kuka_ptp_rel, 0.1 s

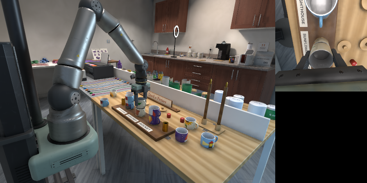R joints -34 24 -30 121 18 40 77, 460 63 103, 0 0 -100, 100 9 0, 57. Torso joints 497. Base. Camera -58 -618 455, 56 77 -31, 81 -58 1

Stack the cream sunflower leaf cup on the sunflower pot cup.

PTP_REL {A1 0.37, A2 0.70, A3 0.40, A4 -0.01, A5 0.52, A6 -0.62, A7 -0.42}
GRIP(47.1)
